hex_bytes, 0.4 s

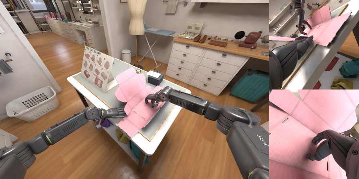R 114 578 462, 1 100 -1, -64 2 77, 40, tips 13 13 105, 20 65 105, 5 66 105, -8 34 56, -18 33 50. L -120 613 363, 23 97 12, -86 25 -44, 24, tips 46 -87 62, 21 -119 83, 4 -129 85, -15 -121 82, -34 -104 70. Base. Head 0 43. Camera 1402, 0 68 74, 100 0 0

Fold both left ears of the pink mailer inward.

80080080080080080072480080080080780F80C80A80980E80080080080080080090266B7EF80E7EA76DB1A800800800800800800800800800800800800800800800800800800800800
